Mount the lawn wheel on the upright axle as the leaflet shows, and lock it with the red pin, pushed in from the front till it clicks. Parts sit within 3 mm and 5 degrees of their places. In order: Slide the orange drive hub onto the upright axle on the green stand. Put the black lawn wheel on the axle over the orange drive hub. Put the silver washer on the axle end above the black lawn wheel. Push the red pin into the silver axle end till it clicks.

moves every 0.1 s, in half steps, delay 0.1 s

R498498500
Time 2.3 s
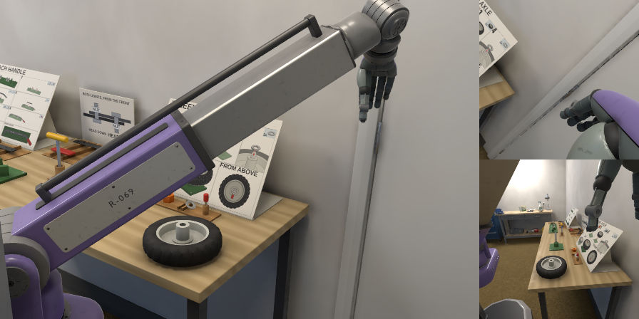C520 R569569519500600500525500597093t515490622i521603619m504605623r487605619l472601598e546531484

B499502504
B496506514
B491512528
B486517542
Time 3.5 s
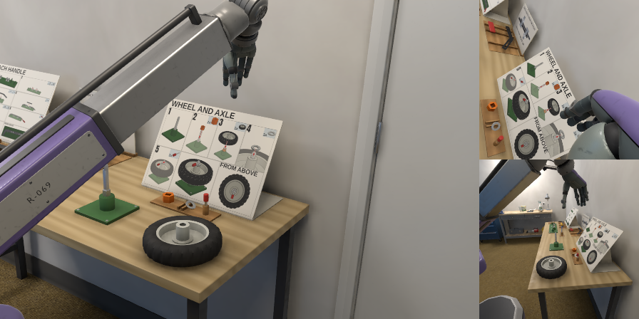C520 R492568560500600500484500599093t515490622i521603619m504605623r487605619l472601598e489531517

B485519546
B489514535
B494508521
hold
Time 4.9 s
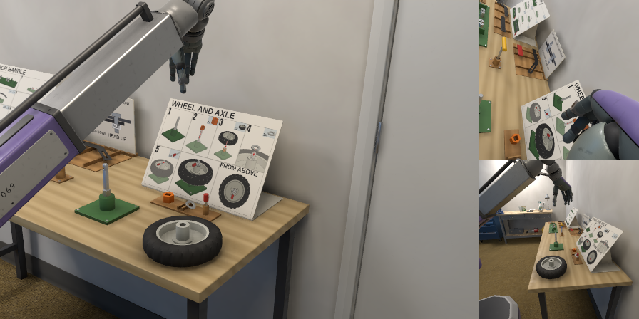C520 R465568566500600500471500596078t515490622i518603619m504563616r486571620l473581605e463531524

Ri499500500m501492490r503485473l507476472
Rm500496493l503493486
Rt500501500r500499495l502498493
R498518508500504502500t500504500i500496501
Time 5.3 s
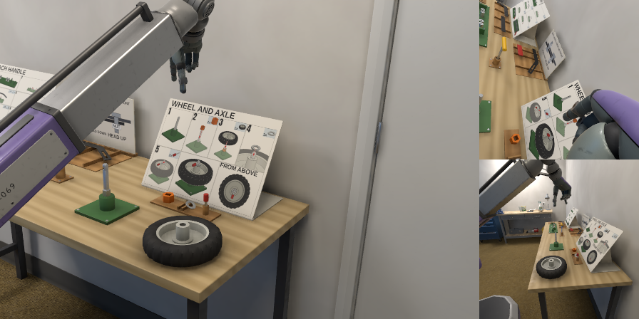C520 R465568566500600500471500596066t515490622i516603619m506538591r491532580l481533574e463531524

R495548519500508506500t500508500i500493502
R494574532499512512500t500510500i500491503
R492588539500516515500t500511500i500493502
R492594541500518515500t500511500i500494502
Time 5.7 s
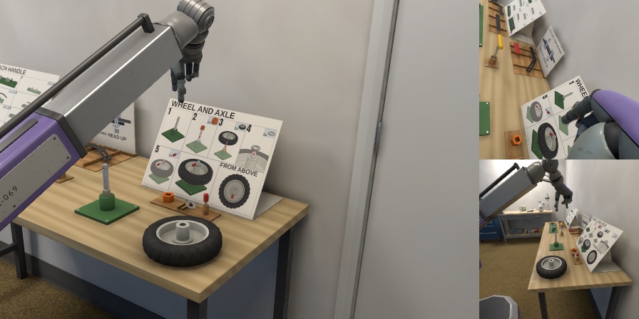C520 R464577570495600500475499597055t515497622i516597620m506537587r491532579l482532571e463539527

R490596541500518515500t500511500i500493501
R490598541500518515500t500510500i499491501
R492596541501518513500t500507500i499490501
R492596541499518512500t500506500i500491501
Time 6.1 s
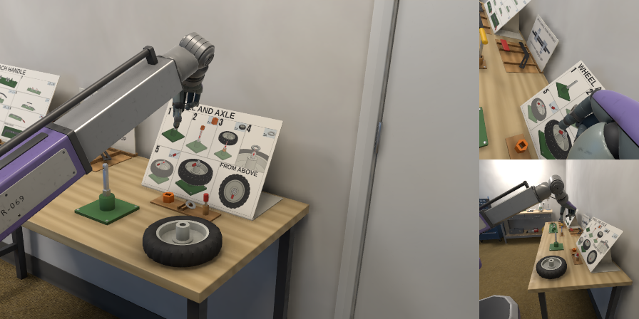C520 R462597579485599501488497599037t515510622i516588622m506537587r491532579l482532571e463558533

R492596541499516514500
R492596541500516515500t500499500i500490500m501499498r500499498l501500499
R492594541500518515500t500492500i500503500m500500499r500500499l500501500
R492596541500518515500t500496500i500501500
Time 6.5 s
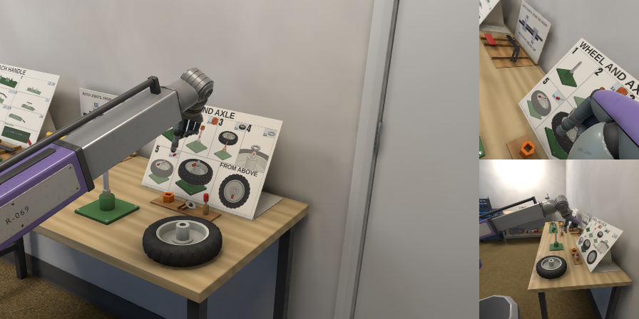C520 R461617588475597502500498600027t515516622i516578623m506536587r491532578l482532570e462576539

R492596541501518513500t500502500i500502500m500500501l500500501
R492594539501518513500i500499500
R490594539501518513500t500505500
R493584535501516513500t501513498i501491500m500499498r500499498l501500499
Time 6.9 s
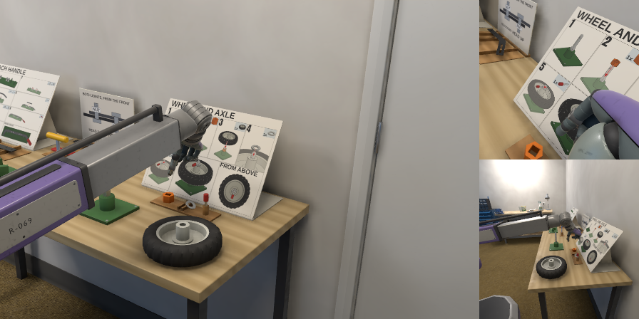C520 R459638597465594506513499599029t515514622i516579623m506536587r491532578l481532571e462595545

R493572529501514511500t500499500i500504500m500500499r500499500l501500500
R495548519500508506500t499499500i499502500
R496520507500504502500t499497501i499503500m500501501
Rt500499500i499500500
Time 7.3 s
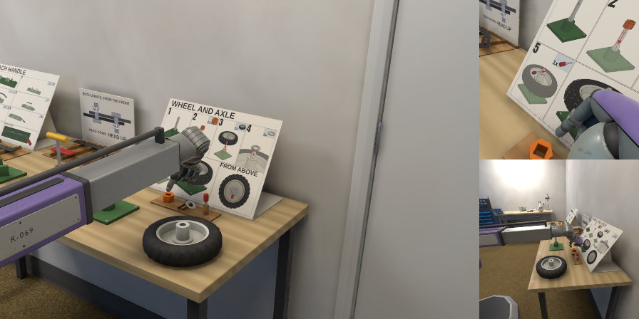C520 R457653603459591509522500597025t515518622i516579623m506536586r491531578l482532570e461610549

hold
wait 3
R498496500
hold
R499496498
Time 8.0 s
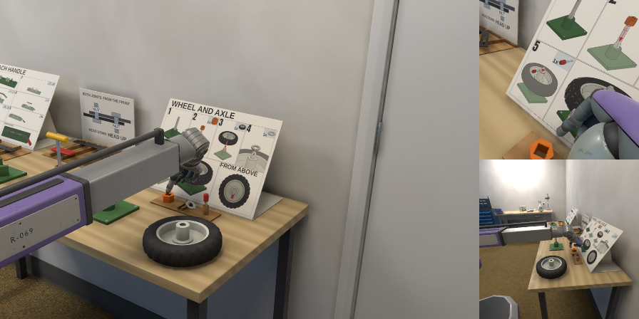C520 R457653603459591510523500597026t515517622i515578623m506537587r491531578l482532570e461610550

hold
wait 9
R494510509
R485524517
R482536522
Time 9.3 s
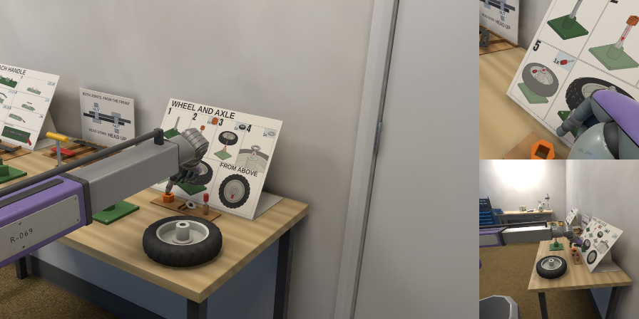C520 R456654604459591509523500597026t515517622i515578623m506537587r491531578l482532570e460610550

R482540520t500501500i500505500
R488534514t500504500i500501500
R494524507t500508500i500497500
R498512500t500510500i500492500
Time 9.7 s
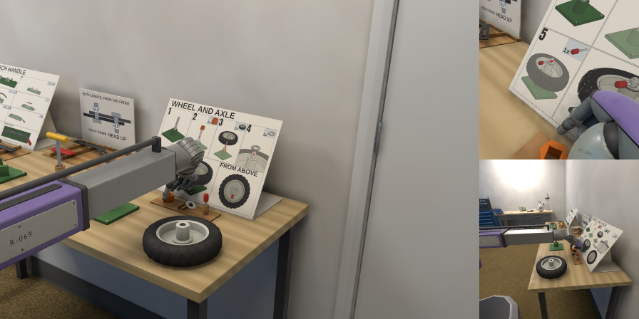C520 R453662608459591509523500597025t515519622i515581623m506537587r491531578l482532570e458617554

Rt500508500
R499498498t500502500i500494500
Rt500502500i500493500
Rt500501499i500493499
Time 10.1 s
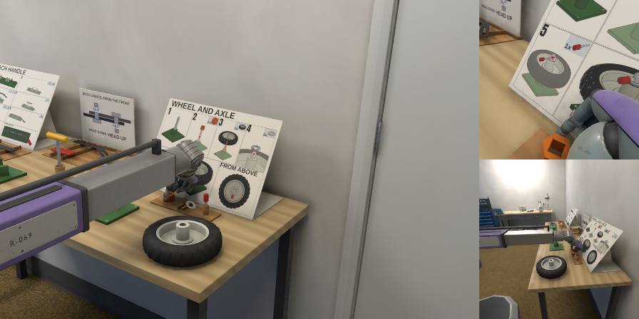C520 R453663608459591509523500597013t515526622i515573623m506537587r491531578l482532570e458619554

R500486500t500508497i501489498m500499497r500500497l501500498
R500468500500502500500t501515495i502485497m500498496r500499496l502499496
R499444498500504500500t501517495i502485497m500498496r500499496
R495426495500504500500t502516495m500498496r500499496l502499496
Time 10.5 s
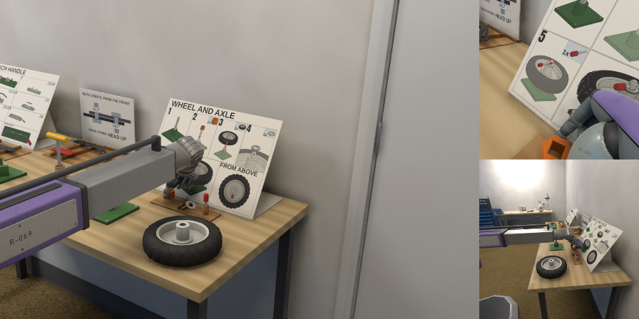C520 R453659608459591510524500597011t515527621i515569623m506536584r491531576l483531568e458616554

R480412489500506500500m500498496r500499496l501499496
R457412481500512500500m500498496r500499496l501499496
R436420469500516500500m500499496r500499496l501500496
R421434461500516500500t502514496m500499496r500499496l501500497
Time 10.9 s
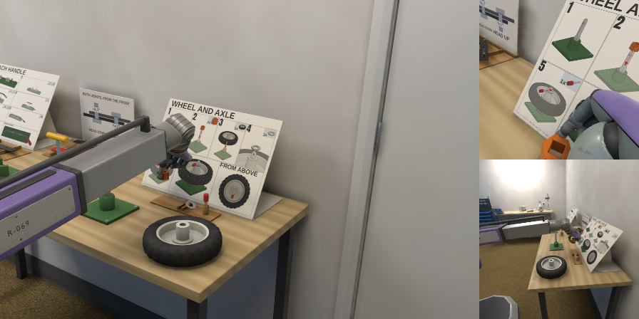C520 R448642606460591512530500595009t515527621i515569623m506533580r492529572l483530563e452602551

R411446459500516500500m500499496r500499496l501500497
R407452458500518500500m500499496r500499496
R407452458500518500500m500499496r500499496l500501498
R409454459500516502500m500499496r500500496
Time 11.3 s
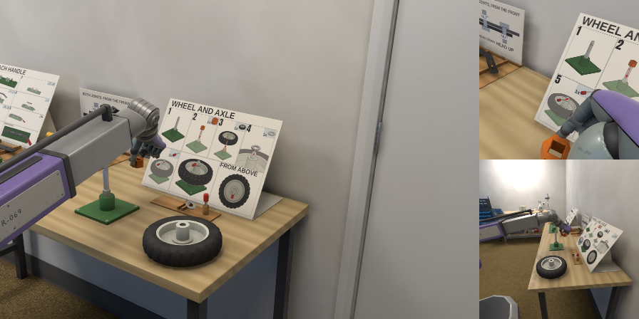C520 R430632598462591517542500591009t515527621i515569623m507533575r492528568l484530559e433593541

R417460460500514502500
R430468468500514500500m500500497l500501499
R448482477500510500500
R470500486500506500500t501515496r500501497
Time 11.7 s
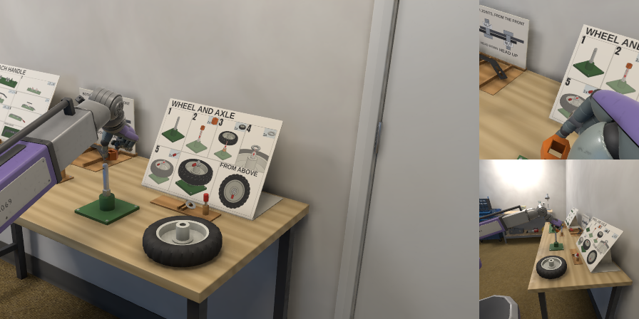C520 R414624591464591522551500586008t515527621i515569623m507532571r492528565l483531557e414587532

R487510493
hold
hold
hold
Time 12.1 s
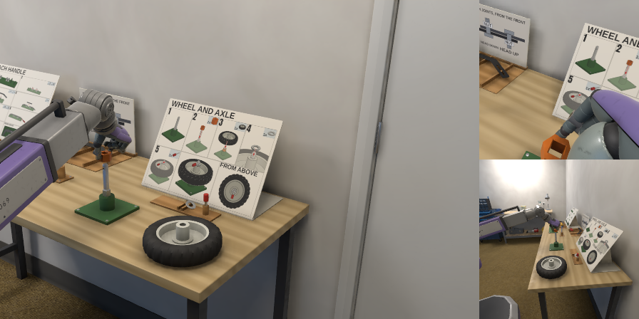C520 R411625589464591522553500585008t515527622i515569623m507532570r492529564l483531556e410587530

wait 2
R502500499
hold
R500500500500502500500
R500498500
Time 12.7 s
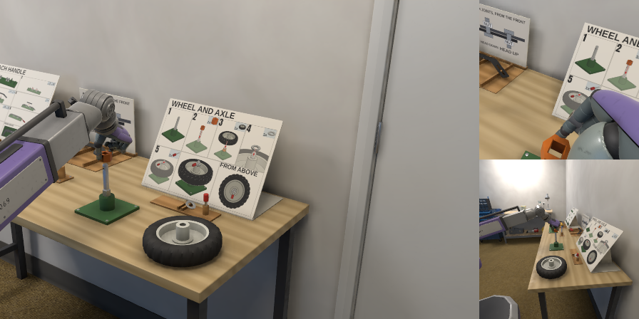C520 R412626589464591522553500585008t515527622i515569623m507532570r492529564l483531556e410587530

hold
hold
R500506498500496500500
R500516498499494498500
R500524498
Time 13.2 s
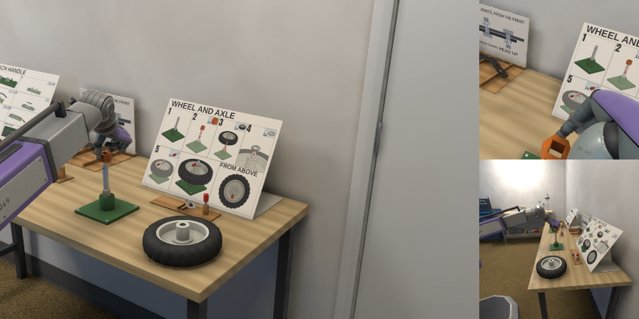C520 R412626589464591522553500585008t515527622i515569623m507532570r492529564l483531556e410588530

R499528498
R499534498
R500540500t499514495
R500546500
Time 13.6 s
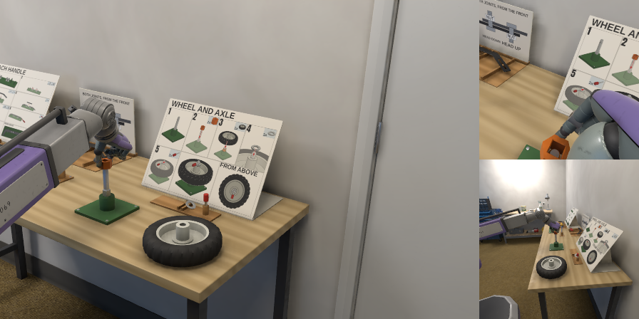C520 R412632589465591521551500586009t516527622i515569623m507532570r492529564l483531556e410592530

R502554500
R502554500t501516495
R500550498
R500542498t501515496
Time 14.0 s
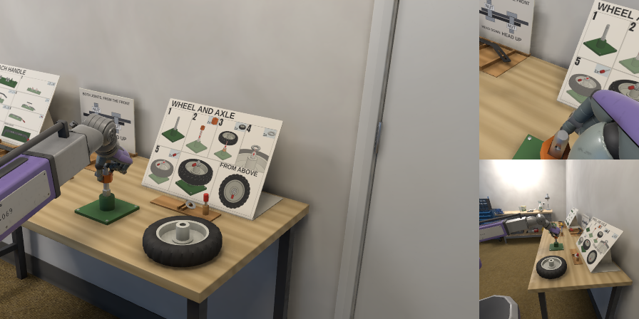C520 R412643589465591521551500586009t515526622i515568623m507532570r492529564l483531556e410601530

R500536500t501516495
R500532500
R500528498t501515496
R502516499
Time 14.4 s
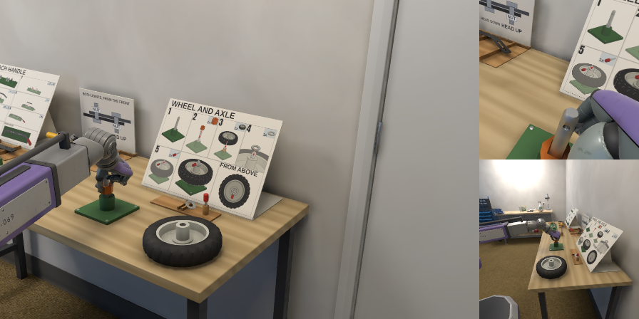C520 R412651589465591521551500586009t515526622i515568623m507532570r492529564l483531556e410608529

Rt501516495
R500502500
hold
Rt500515496
Rt500508498i501493499r500500499
R500500500t500499500i500499500r500500501
Ri500501500r499500500
R500498500r500500499
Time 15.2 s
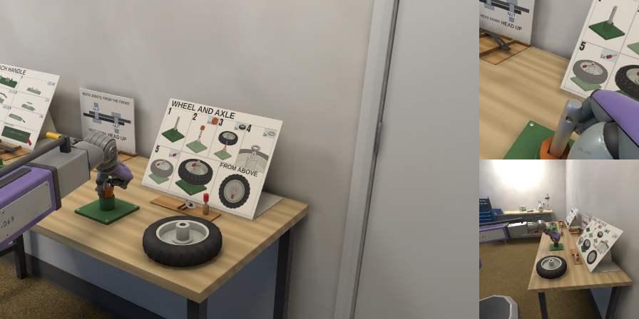C520 R412653589465591521551500586011t515525622i515569623m507532570r492529564l483531556e410610529

R502486499t500499500i500501500r500500499
R505468495t500499500i500501500m500500501r501500500
R517456484499500498500t500495500i500505500m500500502r500500501l500500501
R531456469497500495500t500492500i500508500m500502506r499501505l500500506
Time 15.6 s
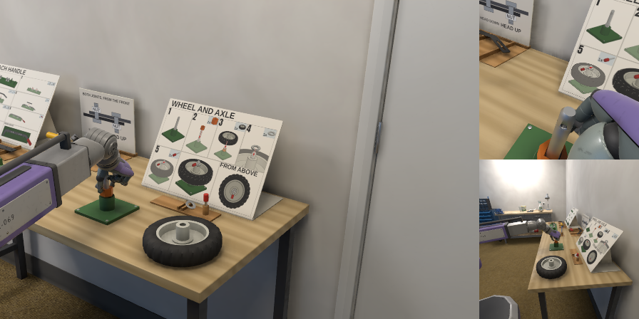C520 R413649589465591521551500586013t515523622i515570623m507532571r493529564l483531556e410607529

R535472468497500495500t500494500m500501506r499501506l500500509
R524496477497500495500m500503511l500500510
R511508488r500500506l500500504
R503508495i500501500r500500505l500500502
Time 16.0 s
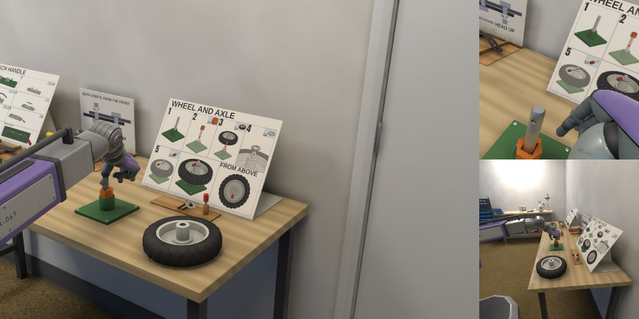C520 R418645583468593519551500586024t515517622i515578623m507534580r492530572l482531565e414602525

Rm499501503r500501503l500501502
Rm499501503r499502503l500501506
hold
Rm500501502l500501502
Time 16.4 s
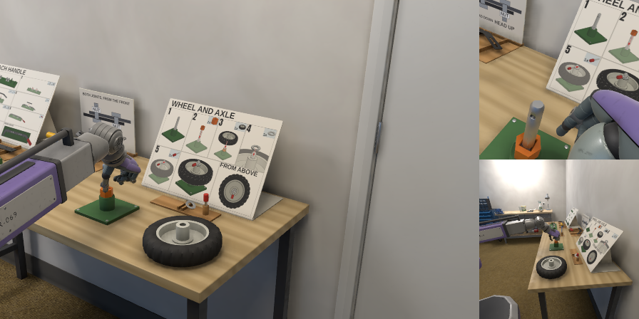C520 R419646583468593519551500586026t515517622i515579623m506536585r491531577l482532568e414603525

Rt500497501i501504500m500502504l500501501
Rt500489502i503512500m499513521
Rt500480501i506519497m498533533
Rt500478499i505520496m499552531l500500501
Rt500483499i506514497m501551519
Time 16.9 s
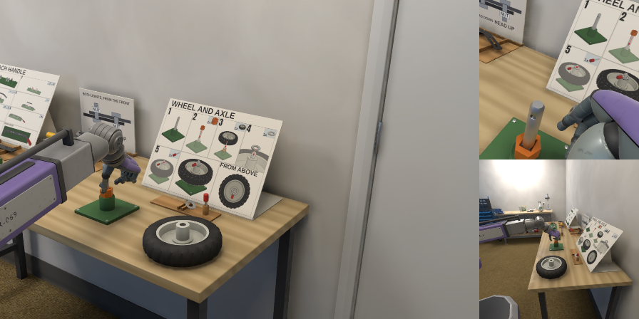C520 R419646583469593519551500586047t515507624i518590622m505548606r491532578l482532570e414603525

Rt500491499m502538505
Rm502521499
Rm501509499
R505498495t500502500i500498501m500499500
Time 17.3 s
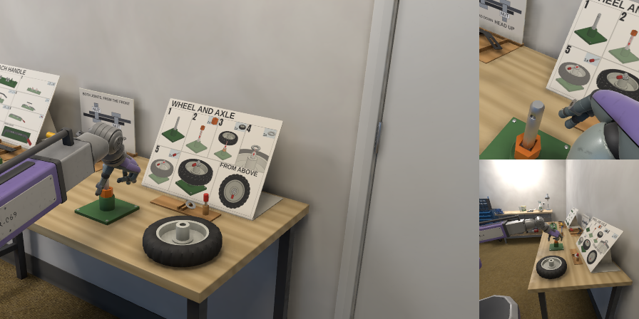C520 R419646583469593519551500586093t515490622i524603619m506602623r491532578l482532570e414603525

R524496477497500495500t500505500i500495502m500493500
R546494456496500491500t500509500i500492502m500490500
R565494438493502488500t500510500i500491503m500489500
R575494430493502488500t500510500i500490502m500489500
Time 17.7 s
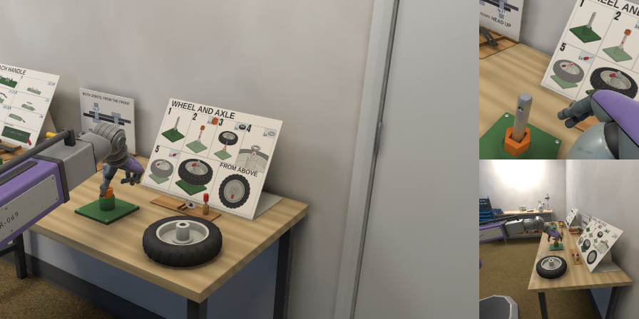C520 R424645579471594517551500586089t515495622i524599621m506598623r491532578l482532570e417602521

R583494426491500487500t500510500m500489500
R583492424491500485500t500510500i500492501m500489500
R586492423489502485500t500509500i500492501m500495500
R584492422489502485500t500507499i500493500m500495499
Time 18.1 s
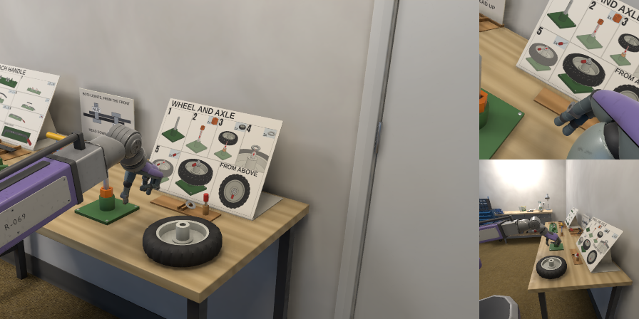C520 R440644564480597512552500586064t515507622i524588623m506584623r491532578l482532570e426600510

R583494424489500485500t500506500m500497500
R583494424491500485500t499500500
R583494426491502485500t499500500i500497500
R578492427491502485500t500501500
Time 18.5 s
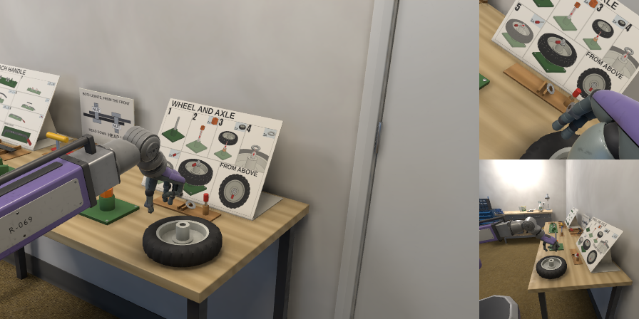C520 R458643548490599506552500585051t515515622i524581623m506579623r491532578l482532570e436598500

R568494437491500485500t500502499i500497500m500498499r500499499
R556496450493500488500t501508499i499495500m500496499r501499497l501500498
R532498471t500499500i499500500m500500499r500499500l500500501
Rt500499500i500501500m500502500
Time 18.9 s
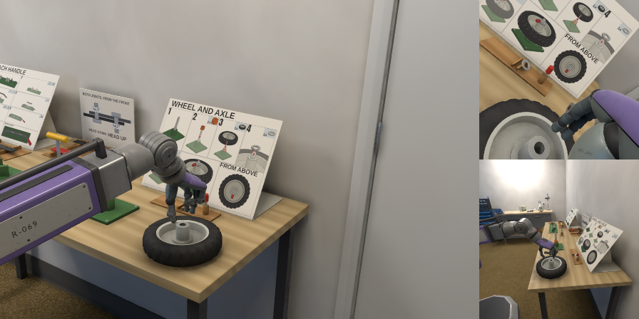C520 R472642535499600501553500585046t515516622i524578623m506577622r491531578l482532569e444597491

R500498498r500500501
hold
hold
R493516513
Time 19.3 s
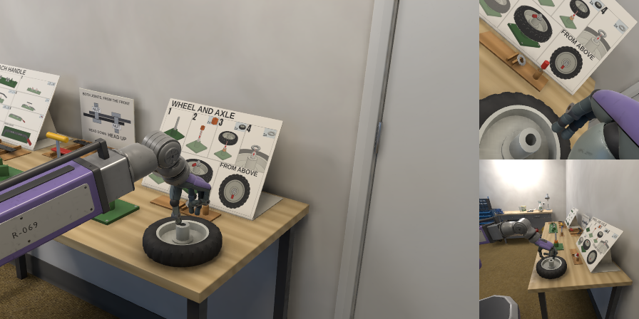C520 R474642533500600500553500585048t515516622i524579623m506579622r491531579l481532570e445596490

R488536524t500501500i500498500m500499500
R484550531t500504500i500496500m500496500
R484552531
R488544522
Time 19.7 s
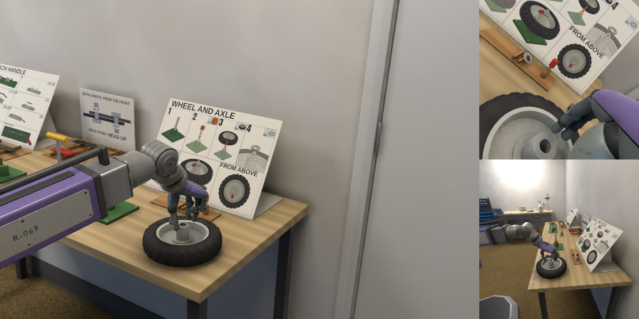C520 R472650538500600500553500585044t515517622i524576623m506577622r491531579l481532570e444602493

R493532511t500498500i500501500m500501500
R498516501t500505499i500497500m500498500r500500498l501500499
R498506500t500498500i500499500m500500501r500500499l501500500
Rt500502500m500499500
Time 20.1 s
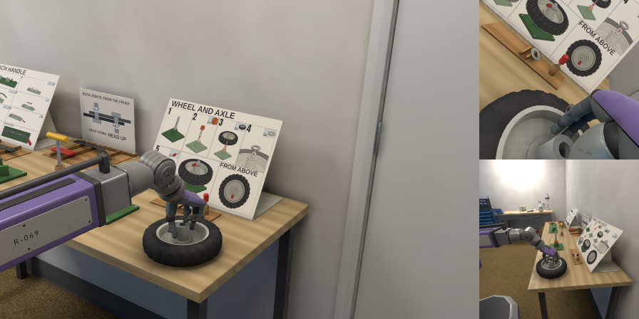C520 R471656540500600500553500585040t515520621i524574623m506575622r491531578l482532570e443607496

Rt500506500i500497500m500497500r500500499l501500500
Rt500500501i500499500m500498500r499500500l500501501
Rt500502500i500496500m500496500r499500500
Rt500499500i500495500m500496500r499500500
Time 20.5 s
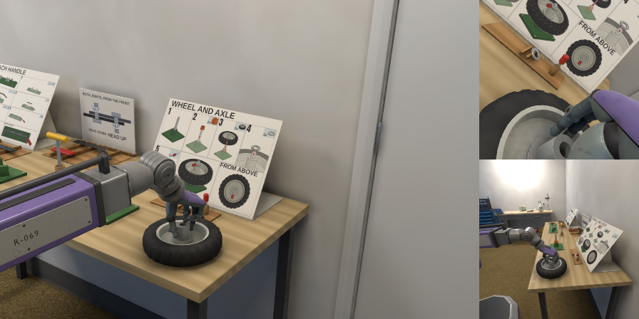C520 R471656540500600500553500585036t515522622i524572623m506573623r491531578l482532570e442608496

Rm500495500r501500500
Rt500499500i500495500m500495500
Ri500496500m500495500l501500500
Rt500505499i500498499m500498499r500500499
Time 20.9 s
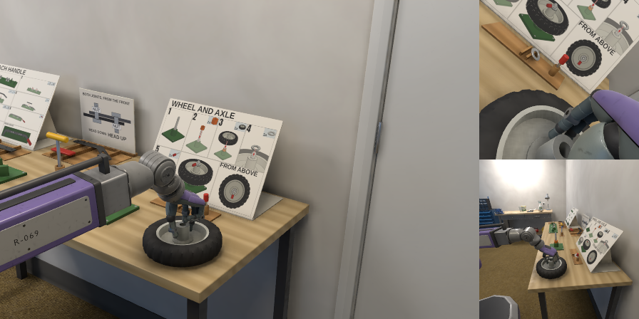C520 R471656540500600500553500585031t515521622i524566623m506568623r492532579l482533571e442608496

Rt501515496i499494498m500494497r500499496l501499497
Rt502524492i498490497m499489495l501499496
Rt502519495i499492498m500490497r500499496l502499496
R500498500i499492498r500499496l502499496
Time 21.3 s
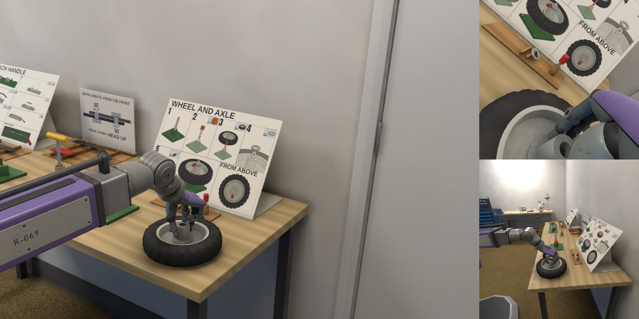C520 R471656540500600500553500585026t515525621i523564622m506567622r492531575l482532567e442608496

Rm500490497r500499496l501500496
Rt501518495r500499496l501499496
Rr500499496l501499496
Rr500499496l501500496
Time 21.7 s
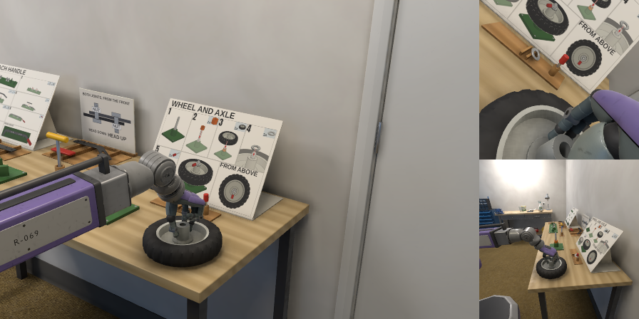C520 R471656540500600500553500585026t516524621i524564622m506567623r492530571l484531562e443608496

R500488500r500499496l500500497
R500466500r500499496
R498440501t501519494i499491498m500489496r500499496l500500498
R495414503500502500500t501522493i498490498m500487495r500500496
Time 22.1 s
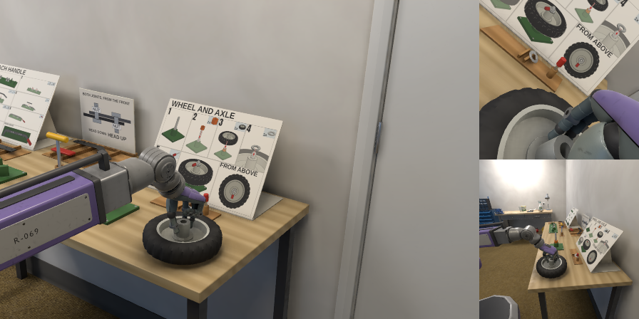C520 R471652540500600500553500585026t515525622i524564622m506568623r492528567l483530558e443606496

R482404514t502525491i498488497m499486494
R459408531500502500500t502526491m499485494
R438420548500502500500r500501498
R428436558
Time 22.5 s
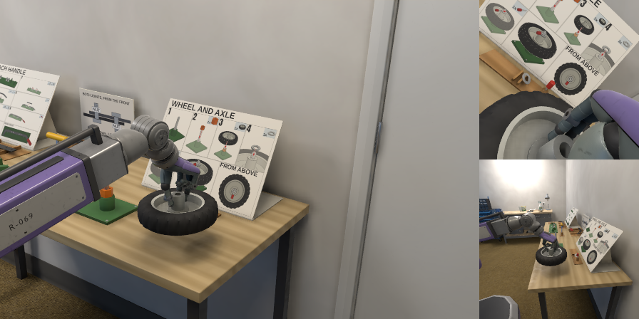C520 R465634545500600500554500584025t515525622i523563622m506567623r492528565l483531557e439592499

R422448563500502500500
R417452566500504500500
R417454568
R417454568
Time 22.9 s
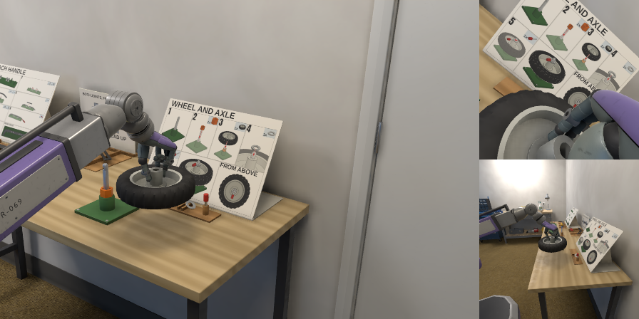C520 R449624558500600500556500583025t514525622i523563622m506567623r493529564l483531557e427583510

R417454566502502500500
R417452566502504500500
R420452564
R419454566500502502500
